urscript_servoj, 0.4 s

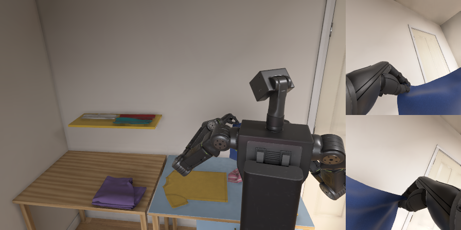R joints 24 19 -41 139 -20 -75 54, 490 -43 1290, 71 28 -65, 69 -9 72, 0, tips 10 35 105, 14 42 105, 3 40 106, -11 38 102, -24 40 92. L joints 9 43 0 120 82 -33 1, 523 192 1289, 44 -72 -53, -69 10 -71, 0, tips 12 -34 106, 20 -40 105, 6 -39 106, -8 -36 47, -18 -35 43. Torso joints 939. Base. Camera -947 55 1906, 87 33 -36, 34 -94 -5
servoj([0.4143, 0.3392, -0.7177, 2.4287, -0.3536, -1.3020, 0.9462]) # right
rq_move(255) # right
set_thumb([0.010, 0.035, 0.105]) # right
set_index([0.014, 0.042, 0.105]) # right
set_middle([0.003, 0.040, 0.106]) # right
set_ring([-0.011, 0.038, 0.102]) # right
set_little([-0.024, 0.040, 0.092]) # right
servoj([0.1543, 0.7575, -0.0085, 2.0975, 1.4280, -0.5702, 0.0154]) # left
rq_move(255) # left
set_thumb([0.012, -0.034, 0.106]) # left
set_index([0.020, -0.040, 0.105]) # left
set_middle([0.006, -0.039, 0.106]) # left
set_ring([-0.008, -0.036, 0.047]) # left
set_little([-0.018, -0.035, 0.043]) # left
set_torso([0.939])
set_base([0.000, 0.000, 0.0000])

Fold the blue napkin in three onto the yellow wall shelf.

servoj([0.3743, 0.3115, -0.6804, 2.4358, -0.3529, -1.2813, 0.8986]) # right
set_thumb([0.014, 0.052, 0.097]) # right
set_index([0.017, 0.031, 0.100]) # right
set_middle([0.004, 0.035, 0.102]) # right
servoj([0.1473, 0.7612, -0.0036, 2.0996, 1.4142, -0.5665, 0.0166]) # left
set_thumb([0.014, -0.053, 0.098]) # left
set_index([0.018, -0.034, 0.102]) # left
set_middle([0.005, -0.032, 0.102]) # left
set_ring([-0.009, -0.036, 0.047]) # left
set_little([-0.018, -0.034, 0.043]) # left
